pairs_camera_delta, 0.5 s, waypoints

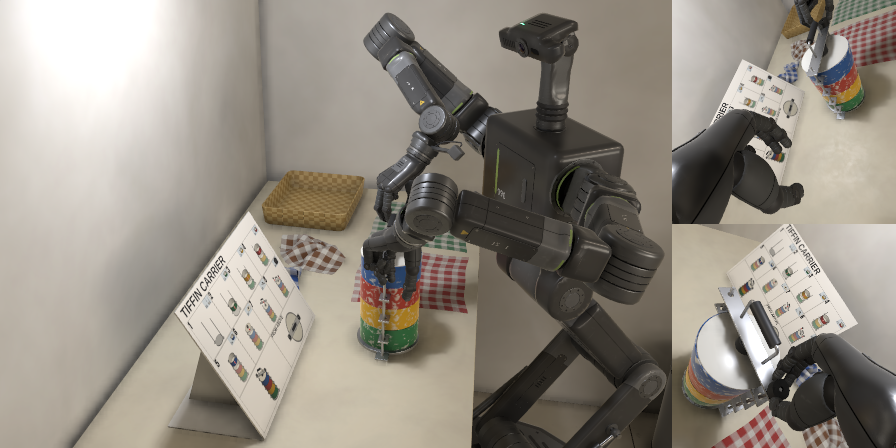R 135 -13 1592, 1 90 44, -91 18 -36, 17, tips 14 29 124, 24 62 125, 7 62 125, -10 40 60, -21 40 54. L 103 102 1221, 0 90 44, 48 39 -79, 45, tips 15 -17 124, 24 -76 126, 6 -77 125, -10 -40 66, -22 -39 60. Base. Camera 954, 0 -90 -44

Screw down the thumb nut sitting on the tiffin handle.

R: position x=+0 y=+0 z=-1 rotation rx=+0.5 ry=+30.6 rz=+15.4 grip=-15 thumb thumb_x=+3 thumb_y=+14 thumb_z=-4 index index_x=-1 index_y=-7 index_z=-3 middle middle_x=+0 middle_y=-7 middle_z=-3 ring ring_x=+0 ring_y=+1 ring_z=-3 little little_x=+0 little_y=+1 little_z=-3 | L: position x=+0 y=+0 z=+0 rotation rx=-0.1 ry=+0.0 rz=+0.0 grip=+1 thumb thumb_x=+0 thumb_y=+1 thumb_z=-1 index index_x=+0 index_y=+0 index_z=+0 middle middle_x=+1 middle_y=+0 middle_z=+0 ring ring_x=+0 ring_y=+0 ring_z=+0 little little_x=+0 little_y=+0 little_z=+0 | base forward=+0 left=+0 turn_left=+0.0
